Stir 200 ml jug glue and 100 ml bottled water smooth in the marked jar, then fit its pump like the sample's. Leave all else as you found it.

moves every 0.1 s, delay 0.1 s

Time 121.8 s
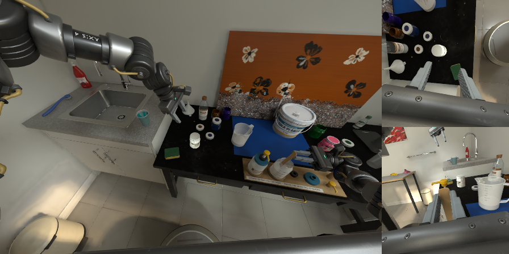C546 R627633335402499519519494598020e643596270 L491594362533593517461530413055e422504314 E497546

R499499491490499501500
R503499491491500495500
R508499495495500491500
R509500500500500490500
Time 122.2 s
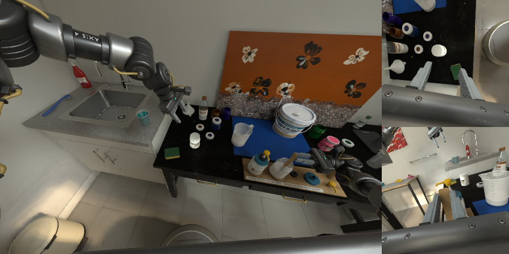C546 R627633332402502519519507598020e645594267 L491594362533593517461530413055e422504314 E497546

R507500506506500492500
R502500509510500496500
R496500509510499503500
R493500506507499508500
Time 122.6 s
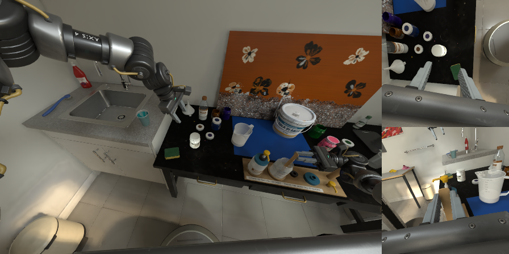C546 R629633334402508519519496598020e646591269 L491594362533593517461530413055e422504314 E497546

R491500500501500510500
R492500495495500509500
R496499492491500505500
R500499491490500500500
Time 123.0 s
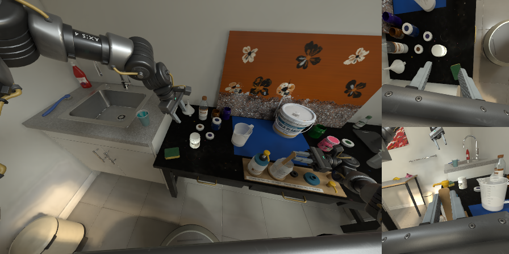C546 R626633334402496519519499598020e643597269 L491594362533593517461530413055e422504314 E497546

R506499493493500493500
R509500497497500490500
R508500503503500490500
R505500507507499493500
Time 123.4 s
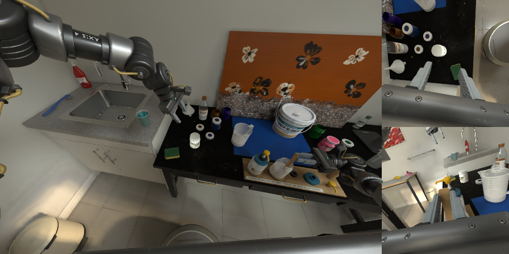C546 R628633332402506519520505598020e647592267 L491594362533593517461530413055e422504314 E497546

R503499506506499496500
hold
hold
hold
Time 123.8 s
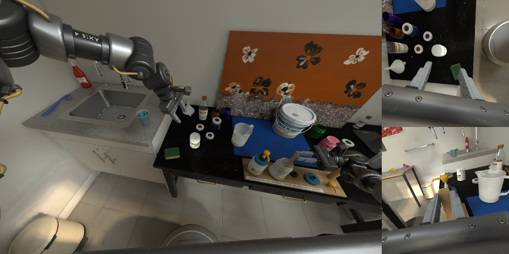C546 R630633334402510519519498598020e647591269 L491594362533593517461530413055e422504314 E497546

R499500500501500501500
R497500503504500503500
R494500505506500507500
R492500503504500510500
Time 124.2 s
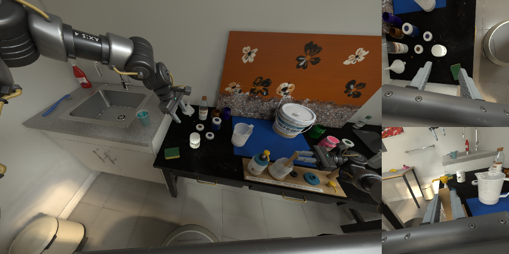C546 R629633335402507519519495598020e646592270 L491594362533593517461530413055e422504314 E497546

R491500499499500510500
R493500494493500507500
R497500491490500503500
R504499491491500496500
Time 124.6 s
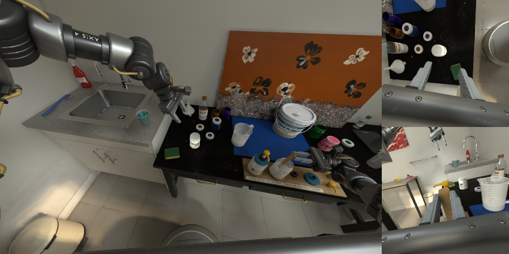C546 R626633334402496519519501598020e643597269 L491594362533593517461530413055e422504314 E497546

R507499495494499491500
R509499500500499490500
R507500505505500491500
R503500508509500496500
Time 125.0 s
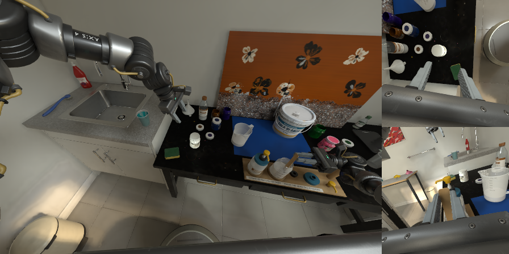C546 R629633332402507519519504598020e647591267 L491594362533593517461530413055e422504314 E497546

R498500508510500502500
R493500506507500508500
R491500502502500510500
R492500497496500509500
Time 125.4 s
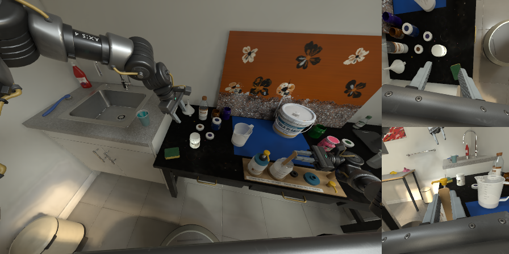C546 R628633335402501520519494598020e644595270 L491594362533593517461530413055e422504314 E497546

R495500492492500506500
R500499491490500500500
R505500492492499494500
R509499496497499490500e513479498
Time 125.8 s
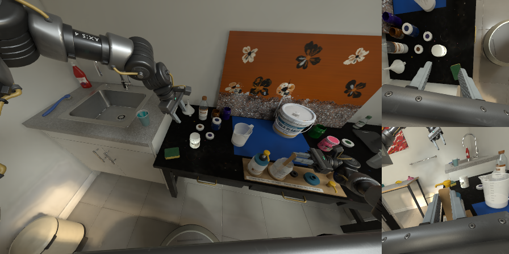C546 R626633333402499519519506598020e644596267 L491594362533593517461530413055e422504314 E497546

R509500501502500490500
R505500507507500493500
R501500509510500498500
R495500508509500504500
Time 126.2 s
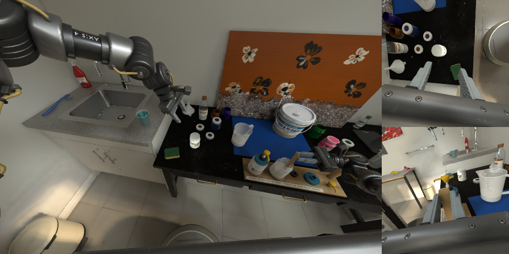C546 R629632333402509519519499598020e648590268 L491593362533593517461530413055e422504314 E497546

R493500505506500509500
R491500500500500510500
R492499495494499508500
R497499491490499503500
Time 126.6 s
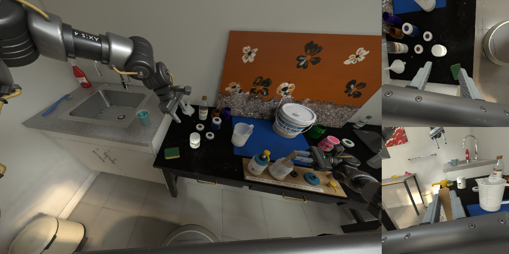C546 R627632335402498519520495598020e643596270 L491594362533593517461530413055e422504314 E497546

R502499490490500498500
R507500493494500492500
R509500498498500490500
R508500505504500491500
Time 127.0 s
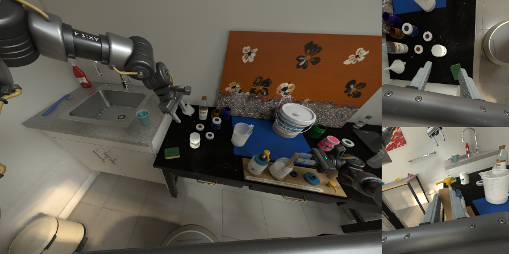C546 R628632332402504519519506598020e647592266 L491593362533593517461530413055e422504314 E497546

R504500508509500494500
R498500509510499501500
R494500507508500507500
R491500502503500510500
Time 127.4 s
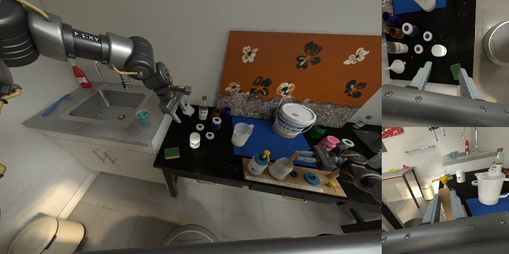C546 R629632335402506519519495598020e646591269 L491594362533593517461530413055e422504314 E497546

R491500497498500510500
R495499493492499506500
R499499491490499501500
R504499492491500495500
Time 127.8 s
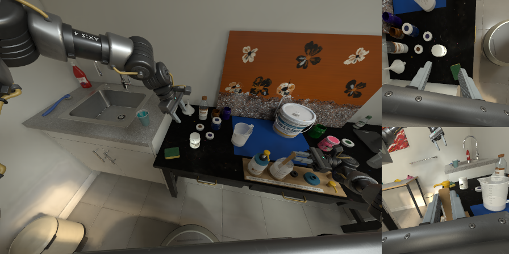C546 R626632333402496519519502598020e644596269 L491594362533593517461530413055e422504314 E497546

R507500495495500491500
R509500501501500490500
R507500506507500492500
R502500509510500497500
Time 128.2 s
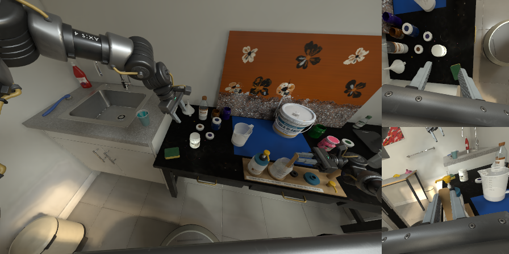C546 R629632333402508519519504598020e648590267 L491593362533593517461530413055e422504314 E497546

R497500509510500503500
R493500505506500508500
R491500500501500511500
R492499495495499509500
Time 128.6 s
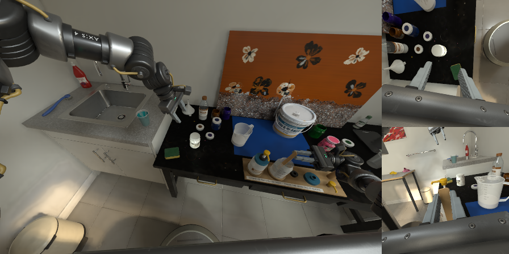C546 R628632335402501520519494598020e644594270 L491594362533593517461530413055e422504314 E497546

R495499492491499505500
R501499491490500498500
R506500492492500493500
R509500498498500490500
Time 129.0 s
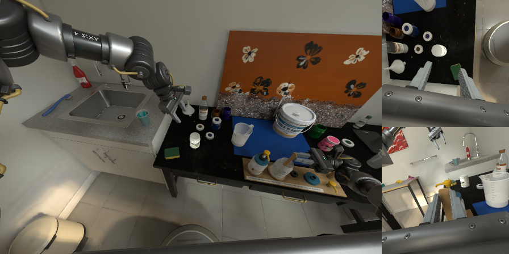C546 R627632332402500519519506598020e645595267 L491594362533593517461530413055e422504314 E497546

R508500503503500490500
R505500508508500494500
R500500509510499499500
R494500507509499506500
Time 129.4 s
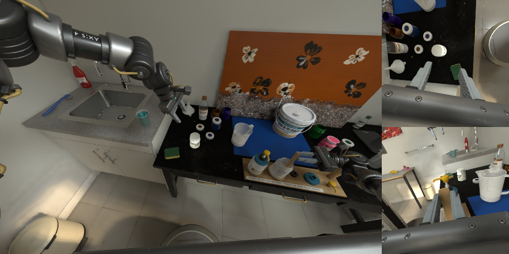C546 R629632334402509519519498598020e648590268 L491594362533593517461530413055e422504314 E497546

R492499503505500510500
R491500498498500510500
R494500494493500507500
R498500491490500502500
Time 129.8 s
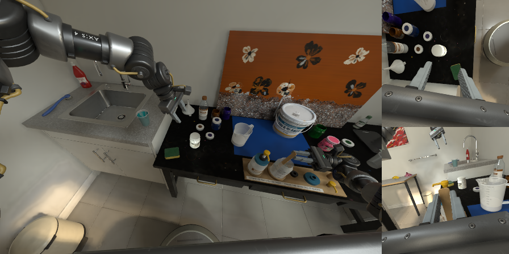C546 R626632334402497519519497598020e643596270 L491594362533593517461530413055e422504314 E497546

R503499491491500497500
R507499496495500492500e512480496
R507500501501499491500e507484504
R504500505505500495500
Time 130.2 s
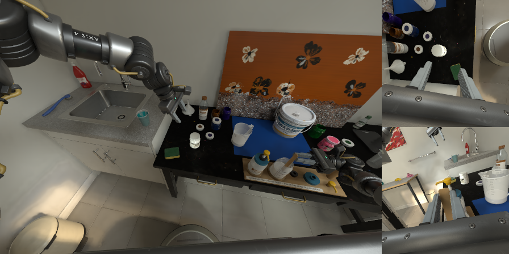C546 R627632332402502519519506598020e647592266 L491594362533593517461530413055e422504314 E497546

R500499505506500499500
R498491503504500501500
R499482501
R500477500500500501500
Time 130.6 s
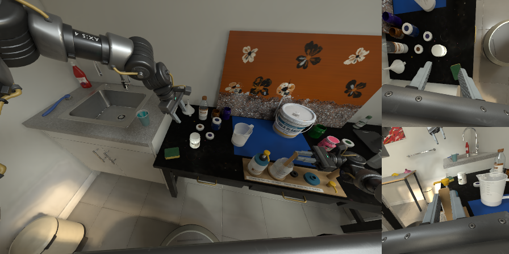C546 R628630334402505519519499598020e647590267 L491594362533593517461529413055e422504314 E497546

R499476499
R499476499
R499476500500500501500
R499477500
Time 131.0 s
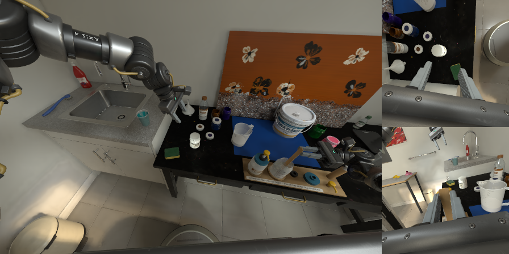C546 R628621334402504519519500598020e651584264 L491594362533593517461530413055e422504314 E497546

R499478499500500501500
R500485499
hold
hold
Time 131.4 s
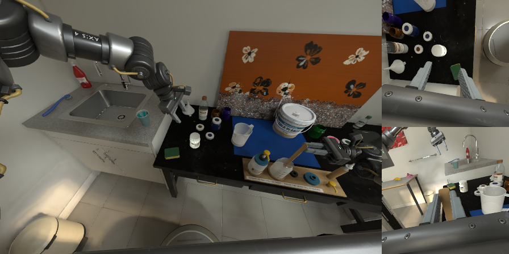C546 R628614334402503519519500598020e654578261 L491594362533593517461530413055e422504314 E497546

hold
hold
hold
R500500500
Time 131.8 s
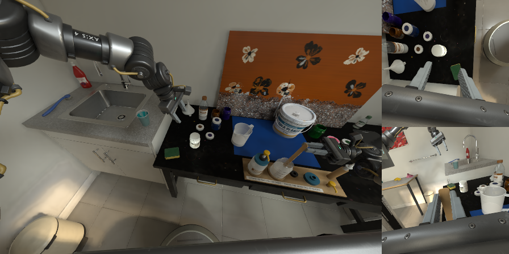C546 R628614333402503519519500598020e654578261 L491594362533593517461530413055e422504314 E497546

hold
hold
hold
R500500500
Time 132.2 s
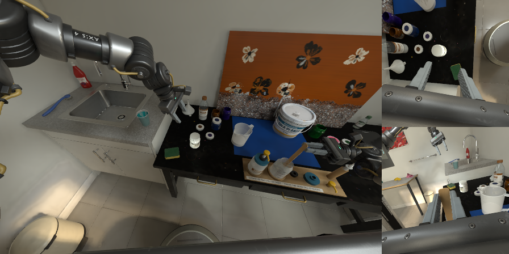C546 R628614334402503519519500598020e654579261 L491594362533593517461530413055e422504314 E497546

hold
R500498500
R500492500
R500485500
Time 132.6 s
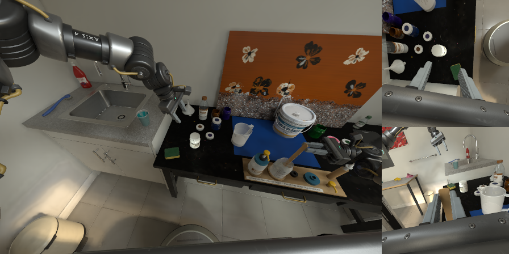C546 R628614334402503519519500598020e654579261 L491594362533593517461530413055e422504314 E497546

R499477500
R499472499
R500469499
R500471500
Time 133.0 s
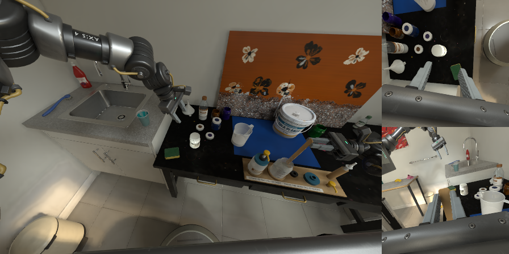C546 R628604334402503519519500598020e656573259 L491594362533593517461530413055e422504314 E497546

R500476500
R500483500500500501500
R500491500
hold
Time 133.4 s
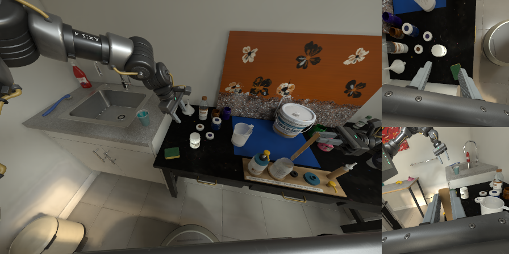C546 R628596334402503519519500598020e658567256 L491594362533593517461530413055e422504314 E497546

hold
hold
B500500501
B502500507
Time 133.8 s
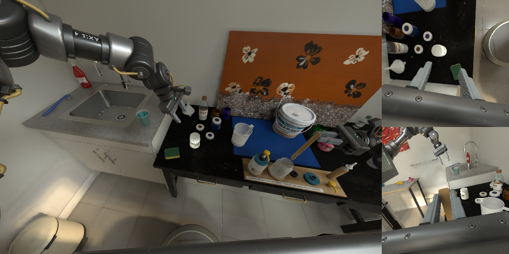C546 R628595334402502519519500598020e658567256 L491594362533593517461530413055e422504314 E497546

B506500518
B510500531
R497500503 L497501502 B513500542
B516501552
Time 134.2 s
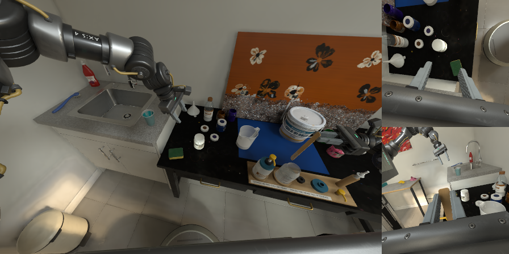C546 R628595334402502519519500598020e658567254 L491593363533593517461530413055e423504315 E497546

R497500502 B519501561
L498500500 B521501568
B523502574
R499499501 B524502579
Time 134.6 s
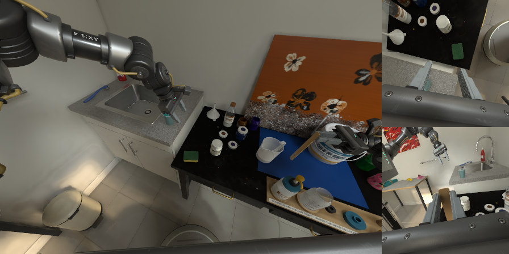C546 R627595334402502519519500598020e659567251 L491594362533593517461530413055e424504315 E497546

B525502580
L498500500 B525502579
B525502580
B525502579
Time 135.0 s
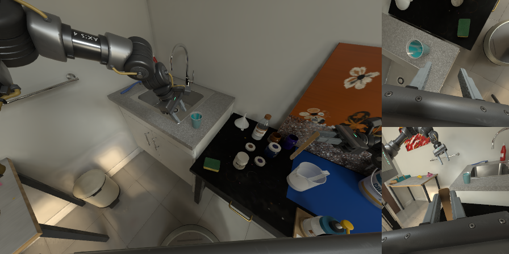C546 R627595334402502519519500598020e659567250 L491594362533593517461529413055e424504315 E497546

B523502574
B521502567
B518501559
R501499497 L501499498 B516501551
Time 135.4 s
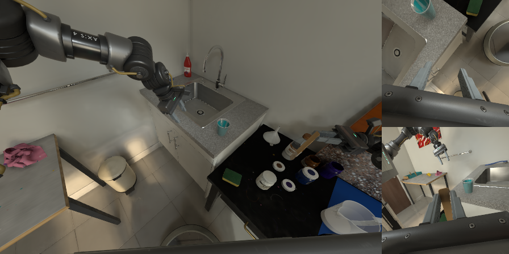C546 R627595334402502519519500598020e659567252 L491594362533593516461529413055e424504314 E497546

B513501542
B510501531
B506501518
R501500498 L501499499
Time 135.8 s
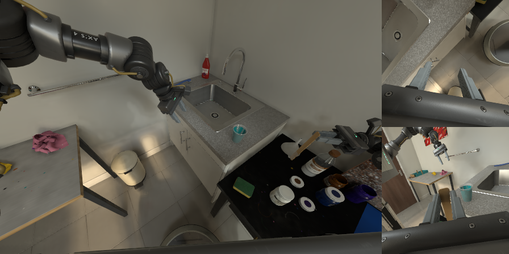C546 R628595334402502519519500598020e659567255 L491594362534593517461530413055e423504314 E497546

R502500497 L502499498
R502499497
hold
hold
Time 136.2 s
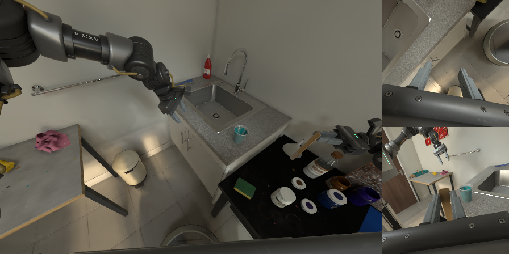C546 R628595334402502519519500598020e658567257 L491594362533593517461530413055e421504315 E497546

R498500501499500500500 B500500500
R494502497495500498500
R491504493490501497500
R489504491488501496500
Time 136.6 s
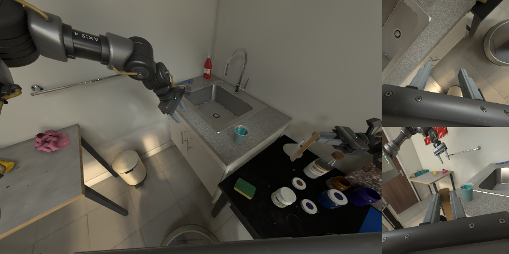C546 R626596333402505519519504598020e658566256 L491594362533593517461529413055e422504314 E497546

R488505490487501496500
R487506490485502495500
R487509487483503495500
R486510484482503494500
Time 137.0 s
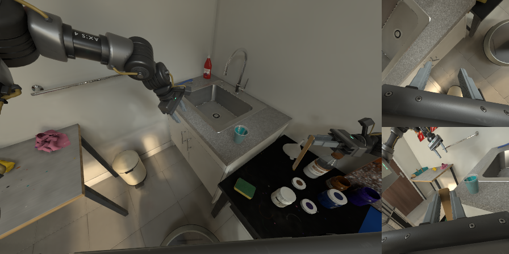C546 R621598330403513520522521595020e660555253 L491594362533593517461530413055e422504314 E497546

R484509484482503494500
R484508486483503494500
R483511486479504493500
R481520486468509490500
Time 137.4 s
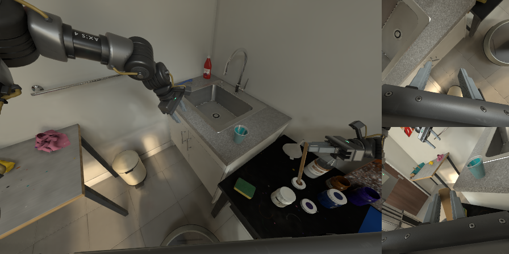C546 R615602324405526519529542586020e661550248 L491594362533593517461530413055e422504314 E497546

R480529487458515486500
R488537492454521484500
R499542499455525483500
R510546508458528483500
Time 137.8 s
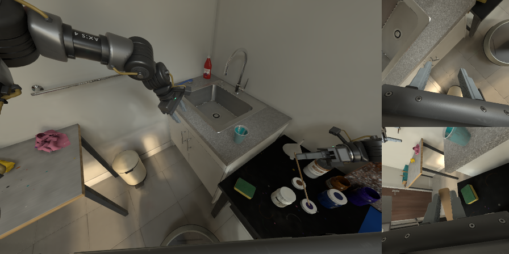C546 R609614320417553517555572542020e661547246 L491594362533593517461530413055e422504315 E497546

R517549514460530482500
R523551519463533482500
R526552522466536481500
R528552523469539480500
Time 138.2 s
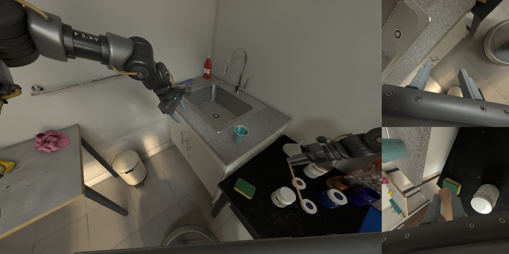C546 R617634326440579512575561474020e660555256 L491594362533593517461530413055e422504314 E497546

R528550523474540480500
R530550524477542479500
R530550524481543478500
R530551524484544478500
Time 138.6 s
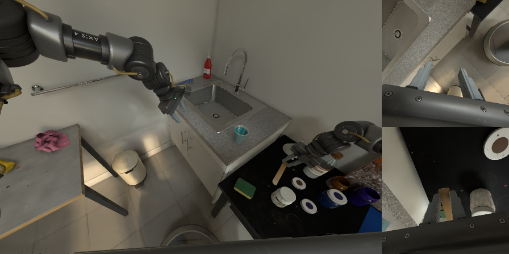C546 R628654335469595506555522419020e654567272 L491594362533593517461530413055e422504314 E497546

R527549521488540480500
R520546516493530484500
R512541510497519489500
R506535505499509495500
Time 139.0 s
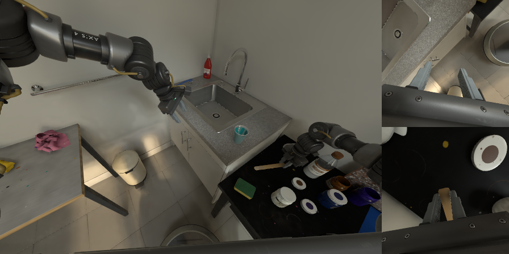C546 R638674342495600499513500401020e643578286 L491594362533593517461530413055e422504314 E497546

R502527502
R501518501
R500510500501500500529
hold
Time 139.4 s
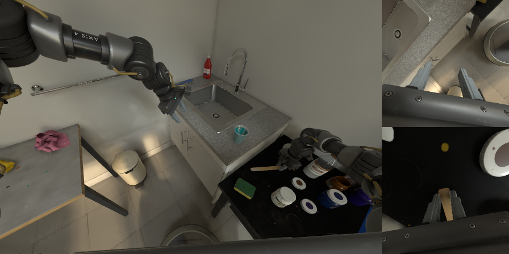C546 R639683343497600499508499400020e638585291 L491594362533593517461530413055e422504314 E497546

hold
R500502501500500500500
hold
hold
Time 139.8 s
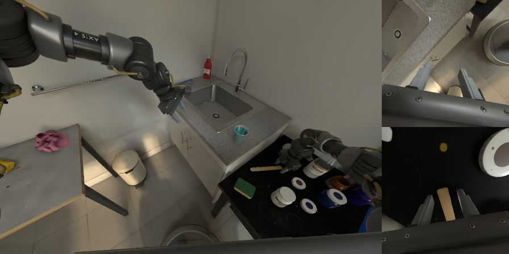C546 R639683343497600499507500400049e638585290 L491594362533593517461530413055e422504315 E497546

hold
hold
R500491502
R501477501
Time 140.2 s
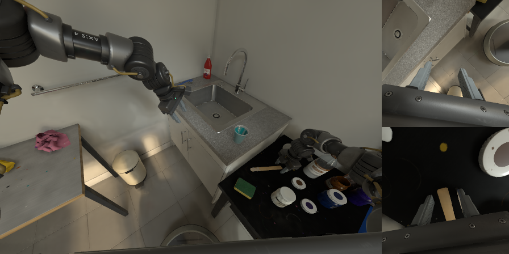C546 R639683343497600499507500400049e639585290 L491594362533593517461530413055e422504315 E497546

R500461500500498500500
R496452496500494500500
R483455489502480500500
R471463482503466499500
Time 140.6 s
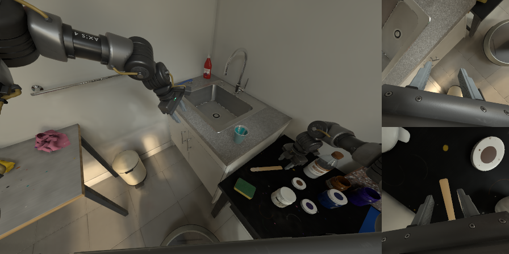C546 R638668342498600500513500401049e643578287 L491594362533593517461530413055e422504314 E497546

R460473475504454498500e516478482
R454478472504448498500e513480485
R451482470504445497500
R451482470504444497500e504492495
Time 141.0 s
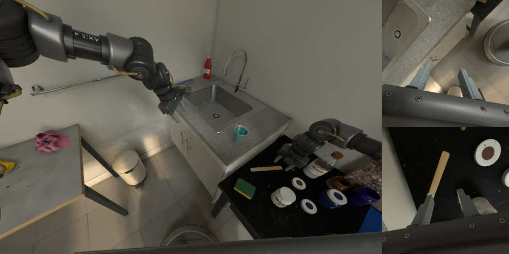C546 R622657332499600505570504428049e650570280 L491594362533593517461529413055e422504314 E497546

R451482471504444496500e501487503
R452482472503445495500e497484513
R451481474503444494500e493480523
R453479477503444494500e487474531
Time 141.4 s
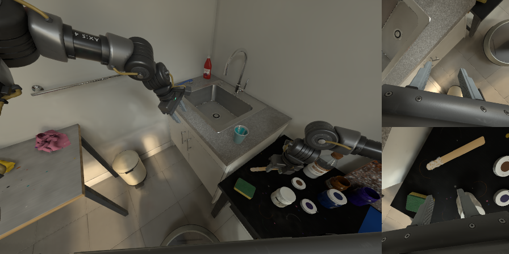C546 R603650321501599511600500498049e650565281 L491594362533593517461530413055e422504315 E497546

R457477484503445493500e482469538
R460475489503445492500e474462544
R466472499502445491500e468455544
R472468509502446491500e471454534
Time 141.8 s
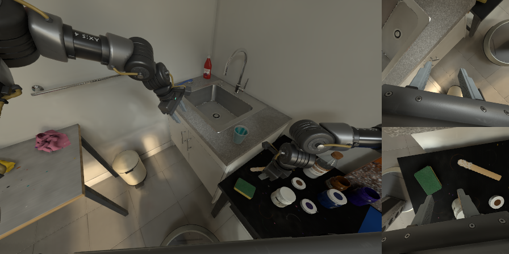C546 R586641315501599516573488567049e643554295 L491594362533593517461530413055e422504314 E497546

R478463522502446490500e474454524
R484461531502448490500e480460513
R489465531502456491500
R493475523501468493500
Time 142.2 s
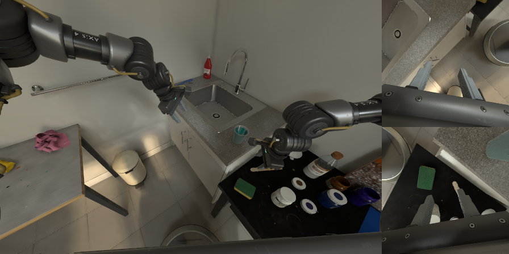C546 R578626325501598520507480598049e633535306 L491594362533593517461530413055e422504314 E497546

R496487513500483496500
hold
R500499501500499500500
hold
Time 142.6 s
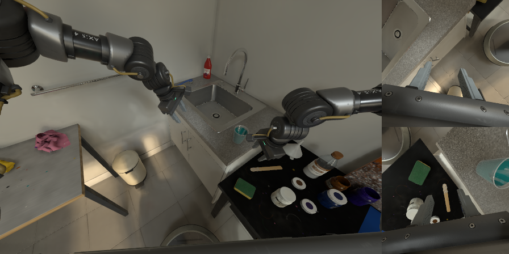C546 R576621329502598521484480597049e630530307 L491594362533593517461530413055e422504314 E497546

R500500499
hold
hold
B497500502
